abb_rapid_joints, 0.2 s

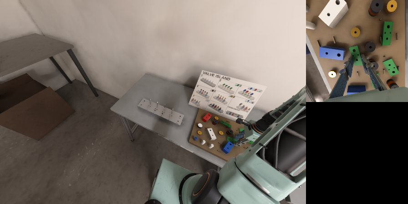R joints 23 40 -11 111 15 29 49, 421 -239 22, 1 0 -100, 100 -5 1, 30. Torso joints 436. Base. Head 24 50. Camera -10 166 694, 59 26 -77, 40 -92 0
MoveAbsJ [22.8,40.4,-10.7,111.1,14.6,29.5,48.9], vmax, fine, tool0;
g_MoveTo 30.2;
Set_torso [436.3];
Set_base [0.0,0.0,0.0];
Set_head [23.7,50.1];

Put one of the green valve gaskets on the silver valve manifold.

MoveAbsJ [22.8,40.4,-10.6,111.1,14.6,29.3,48.9], vmax, fine, tool0;
g_MoveTo 41.7;
Set_base [-0.1,-0.2,0.0];
